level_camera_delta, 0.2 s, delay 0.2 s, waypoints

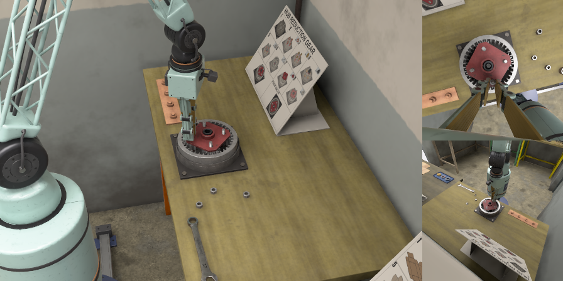R -79 1042 1260, 0 100 0, -19 0 -98, 16. Camera 1938, -1 65 76, 100 1 0

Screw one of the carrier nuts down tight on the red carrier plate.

R502500504500584500492
